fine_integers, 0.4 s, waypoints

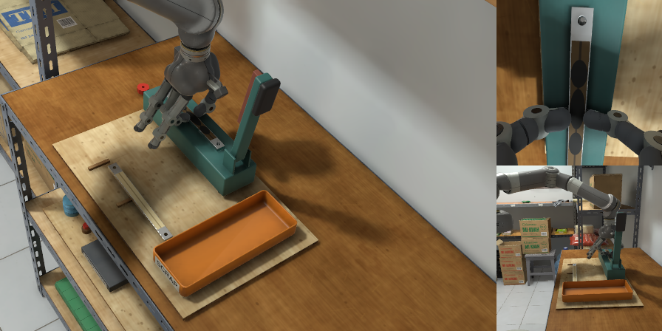R 623 -225 77, 0 0 -100, -87 50 0, 13, tips 0 -21 157, 30 113 166, 0 15 159, -30 111 168. Base. Camera -392 -663 1086, 67 19 -72, 38 -92 11
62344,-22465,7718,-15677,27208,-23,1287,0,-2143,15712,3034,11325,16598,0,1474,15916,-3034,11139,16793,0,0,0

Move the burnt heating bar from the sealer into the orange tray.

62354,-22450,9447,-15678,27208,-18,72,0,-1540,15523,3034,10046,17424,0,575,15556,-3034,10996,16887,-9,0,3
